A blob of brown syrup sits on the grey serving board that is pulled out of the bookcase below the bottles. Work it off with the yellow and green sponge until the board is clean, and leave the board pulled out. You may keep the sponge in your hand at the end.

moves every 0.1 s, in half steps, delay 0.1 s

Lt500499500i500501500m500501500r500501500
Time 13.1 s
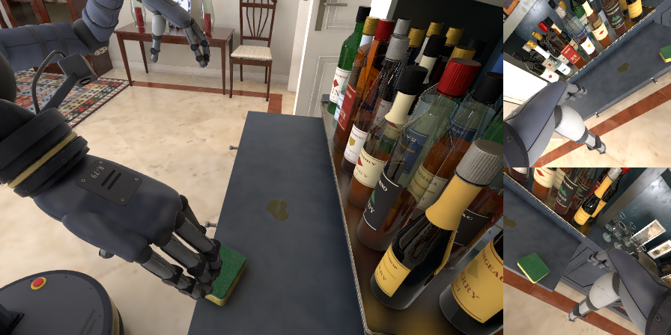C538 R479568294500600500599500490096t515488623i521606624m504606625r487607622l472604602e415551233 L460552414500600500401500510096t515512623i521394624m504394625r487393622l472396602e388553459

R499500498 L500506485500502500500t500491501i500509501m500509500r500509500l500507504
R496498495 L501514462500504500500t500495501i500503501m500502500r500507500l500505503
R496498493 L503524434500506500500t500478504i500511503m500508501r500508500l500507503
R497496490 L506534410500508500500t500496500i500505500m500505500
R497496489 L512540400500508500500i500503499m500504499r500503500
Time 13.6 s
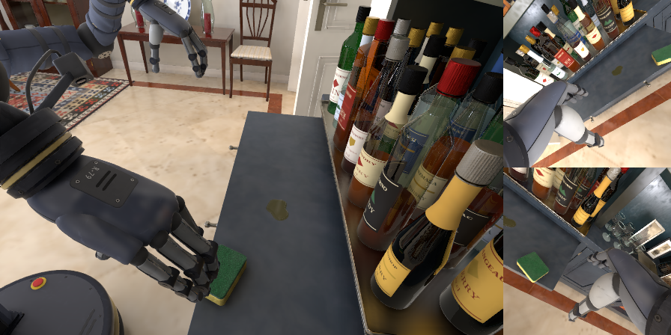C538 R478567293500600500599500490096t515488623i521606624m504606625r487607622l472604602e415551233 L460556404500600500401500514081t515498626i521403627m504401626r488402622l472403606e392555457

R495496489 L513540400500510500500i500498498m500502499
R495496489 L515540399500510500500t500495500i500502500m500503500
R494496487 L518542401500510500500t500501500i500501500m500501500l501502501
R494496487 L520542402500510500500
R494496487 L523544403500508500500
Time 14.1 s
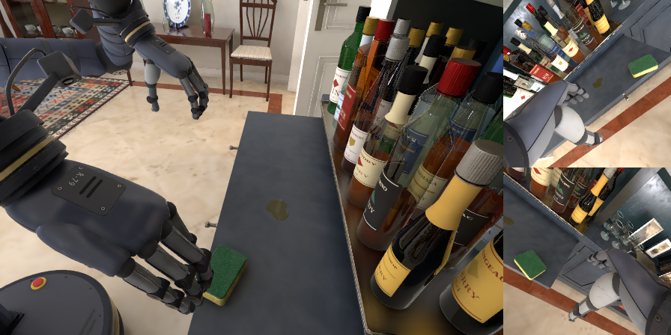C538 R477566290500600500599500490096t515488623i521606624m504606625r487607622l472604602e413551230 L465567377500600500403499523078t515499625i521406626m504405625r488404622l472405607e408562444

R494494487 L525546405499508498500i500499500
R493494485 L528548406499510498500
R494494487 L528548408500510500500
R494496487 L531548409500510500500e535518437
R494496487 L536552412499510498500e529518439
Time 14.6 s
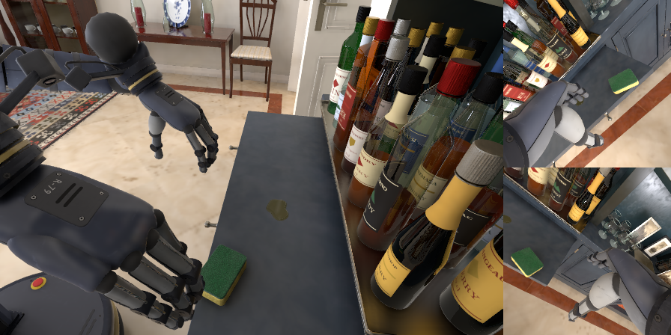C538 R475565287500600500599500490096t515488623i521606624m504606625r487607622l472604602e412551227 L472580351499600501405499531082t515501624i521405625m504405625r488404622l473406607e421569427

R494496487 L538554413499510498500
R494494487 L540556417498508501500
R495496489 L543558422498508501500
R495496489 L546560430499510498500
R495496491 L545560440499508498500
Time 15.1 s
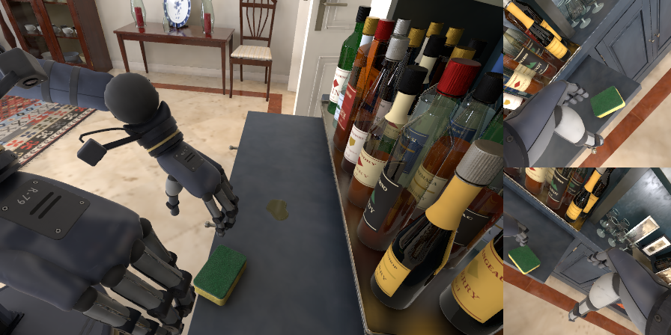C538 R474564283500600500599500490096t515488623i521606624m504606625r487607622l472604602e410551225 L483595328499600500408499539082t515501624i521405625m504405625r488404622l473406607e428574408

R496496493 L541554456499506498500
R496496493 L533544471499506498500
L523526485
L509510495
hold
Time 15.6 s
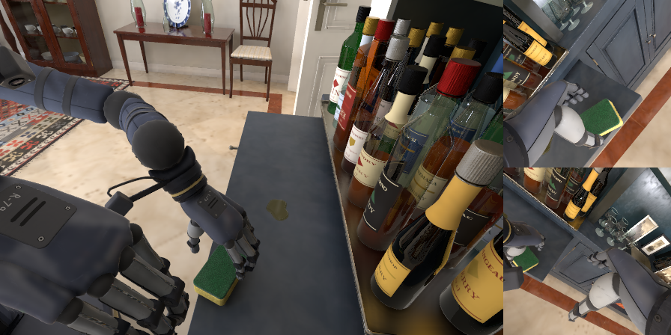C538 R473563281500600500599500490096t515488623i521606624m504606625r487607622l472604602e409551223 L492606319500600500410500544082t515501624i521405625m504405625r488404622l473406607e430578397

hold
L501502502
L501512502
L499524504
L499536504
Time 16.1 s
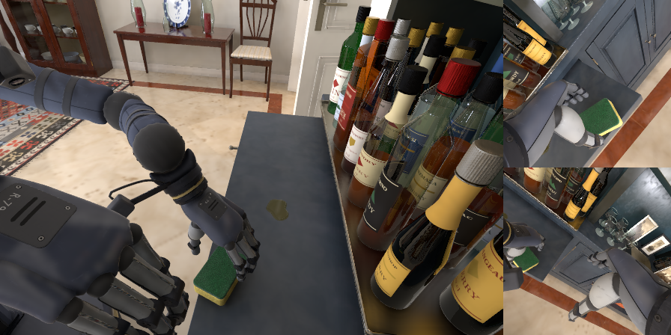C538 R473563281500600500599500490096t515488623i521606624m504606625r487607622l472604602e409551223 L492608319500600500410500544082t515501624i521405625m504405625r488404622l473406607e429578397

L501544502t500496500i500504500m500504500r500504500l500501501
L501540502t500491501m500503501
L500526500t500498500m500503500
L498512501t500491500i500505500m500503500
Lt501480499i500511500m500507499r500501500
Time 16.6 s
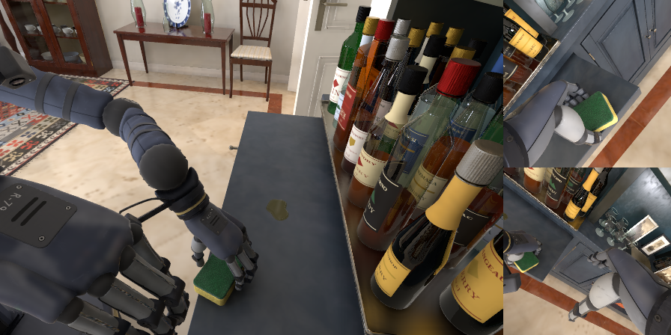C538 R473563281500600500599500490096t515488623i521606624m504606625r487607622l472604602e409551223 L492618320500600500410500544073t515496625i521409625m504408625r488408622l473407608e427583398

Lt500502499i500499500m500501500
Lt500502499i500502500m500503500r500504500l500504501
Lt499498500i500504500m500510501r500512500l500511501
Lt500496500i500511500m500511500r500512500l500512501
Lt500495500i500505500m500505500r500505500l500505500
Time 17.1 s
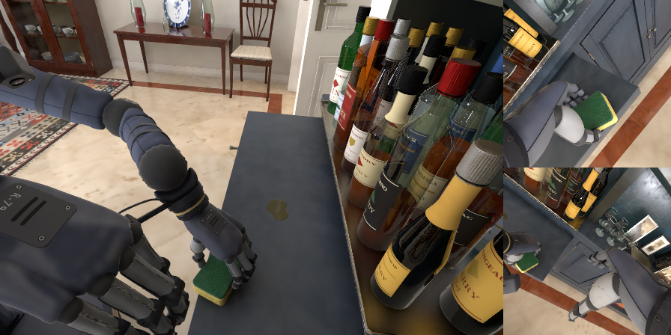C538 R473563281500600500599500490096t515488623i521606624m504606625r487607622l472604602e409551223 L491618320500600500410500544059t515490624i521415626m504416626r488416622l473416609e427583398

L500500500i500505500m500504500r500504500l500502500
Li500504500m500503500r500503500
Lt500496500
Lt499495500
Lt500493499i500504499m500502499r500505500l500504500
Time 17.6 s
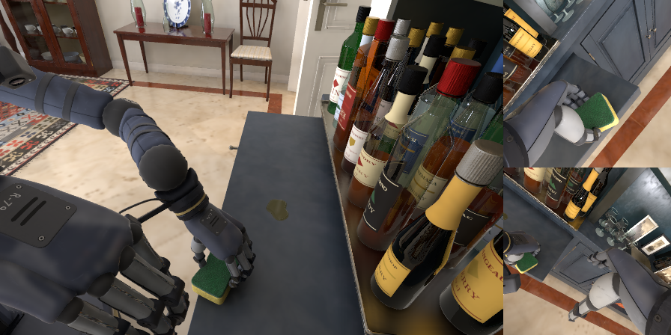C538 R473563281500600500599500490096t515488623i521606624m504606625r487607622l472604602e409551223 L492618320500600500410500544054t516489624i521421626m504421626r488421622l473419609e427583398

Lt501478497i500511498m500506498r500506500l500505500
L501498502t502465492i500518497m500510498r500506500l500505500
L510484512t502469493m500510498r500505500l500504500e505484509
L520470525500496500500t501481496i500512498m500509499r500507500l500506500
L537466547500492500500t499492499i500508499r500509500l500507500
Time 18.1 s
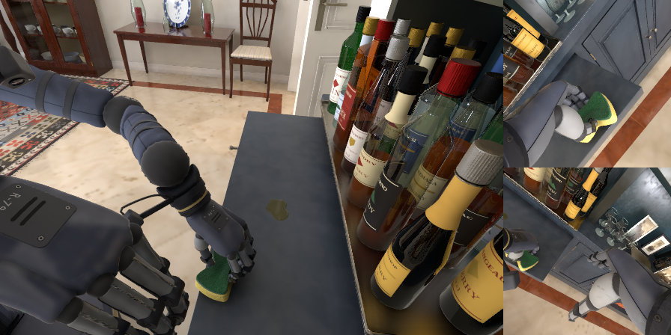C538 R473563281500600500599500490096t515488623i521606624m504606625r487607622l472604602e409551223 L493615321500600500410500544027t517471622i521429625m504428624r487426622l473426609e428582399

L551470564500488500500t499496499i500507499m500505500r500509499l500506500
R500500500 L560478574500486500500t499497499i500505499r500507499l500504500
L561488576500486500500t499497499i500504499m500503500r500506499l500503500
L561494576500486500500t499497500i500503500m500502500
L558500574500488500500t499496500
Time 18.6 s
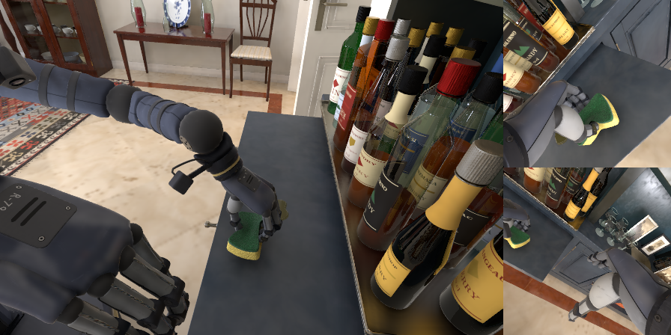C538 R473563281500600500599500490096t515488623i521606624m504606625r487607622l472604602e409551223 L507609339500600500406500533033t516479624i521430625m504431625r487433622l473434609e429576403

L559504576499488498500t499496500i500503500m500501500
L558508574499486498500t499495499i500503500
L554512569500486500500
L550514560500488500500t499494499
L540516549502490499500i500503499
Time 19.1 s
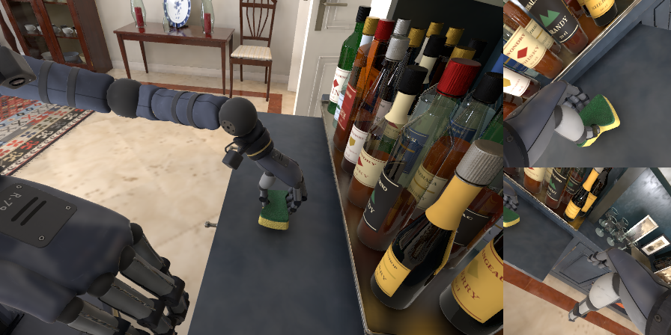C538 R473563281500600500599500490096t515488623i521606624m504606625r487607622l472604602e409551223 L523612359499600500402499521039t516484625i521429626m504431625r487434622l473434609e430573404

L528514536501494498500
L514508519
L504502507500498500500
hold
L499500498
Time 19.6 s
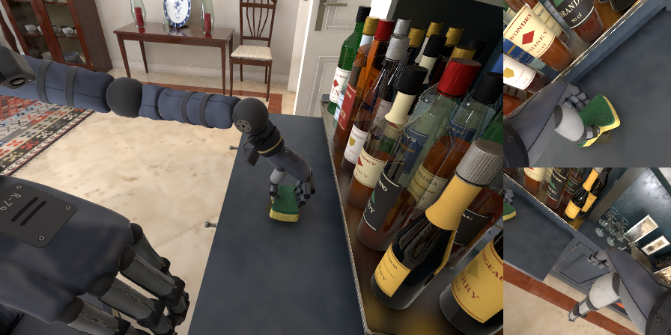C538 R473563281500600500599500490096t515488623i521606624m504606625r487607622l472604602e409551223 L528614365500600500401500517040t516484625i521429626m504431625r487434622l473434609e431572402

Lt499494500
L500504500
L500514500
L498522501t500492499
L496522501
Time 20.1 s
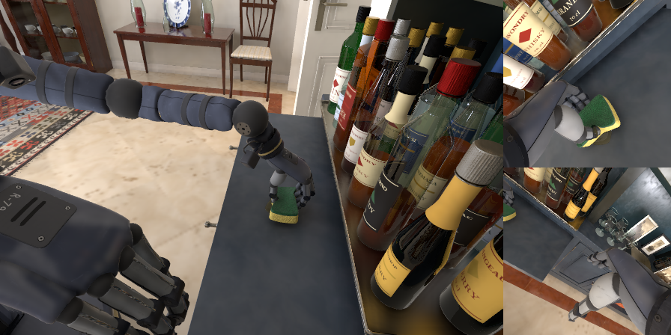C538 R473563281500600500599500490096t515488623i521606624m504606625r487607622l472604602e409551223 L528616365500600500401500517041t515486625i521429626m504431625r487434622l473434609e431572401

L496516501e496504507
L490512501e496504514
L484508503i500503500
L470508503r501501499
R500500500 L453506504
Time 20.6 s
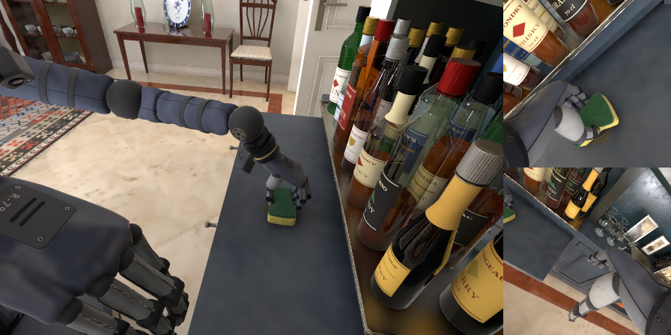C538 R473563281500600500599500490096t515488623i521606624m504606625r487607622l472604602e409551223 L526618365500600500401500517041t516485625i521428626m504430625r487434622l473434609e430574404

L445506504
L449502503r500501500
L461488503
L468476504r500501500
L457480503
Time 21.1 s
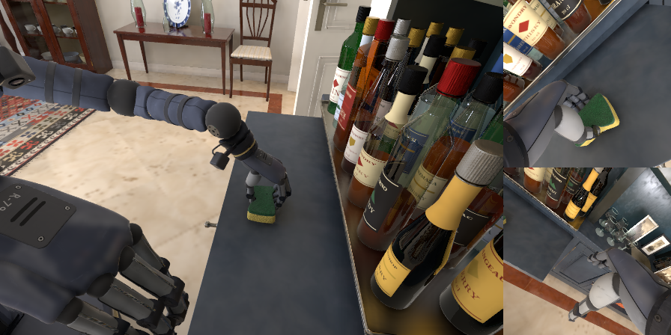C538 R473563281500600500599500490096t515488623i521606624m504606625r487607622l472604602e409551223 L514617366500600500401500517041t516485625i521428626m504430625r487432622l473434609e424578415

L444496502
L459518502
L482528501
L498520499
L504506499
